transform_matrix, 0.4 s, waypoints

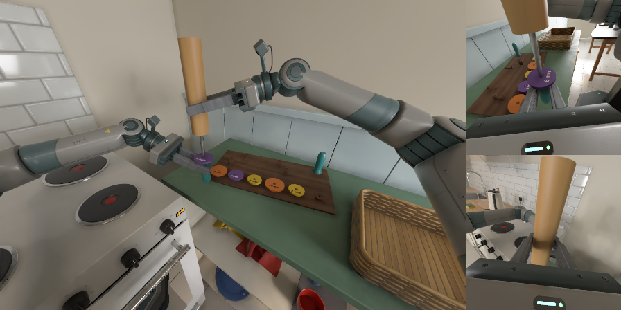R 565 123 304, -4 96 -27, 100 4 0, 50. L 563 105 107, -11 -90 -42, -99 13 0, 25. Base. Head 2 31. Camera 146 4 411, 85 3 -52, 4 -100 0
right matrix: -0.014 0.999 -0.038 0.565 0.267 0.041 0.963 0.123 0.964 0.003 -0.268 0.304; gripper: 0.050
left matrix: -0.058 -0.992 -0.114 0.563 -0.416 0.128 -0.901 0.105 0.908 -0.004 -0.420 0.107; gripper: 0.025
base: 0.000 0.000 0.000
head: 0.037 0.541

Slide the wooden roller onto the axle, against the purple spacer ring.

right matrix: -0.014 0.999 -0.041 0.564 0.270 0.043 0.962 0.122 0.963 0.003 -0.270 0.225; gripper: 0.036
left matrix: -0.058 -0.992 -0.114 0.563 -0.414 0.128 -0.901 0.105 0.908 -0.005 -0.418 0.107; gripper: 0.000
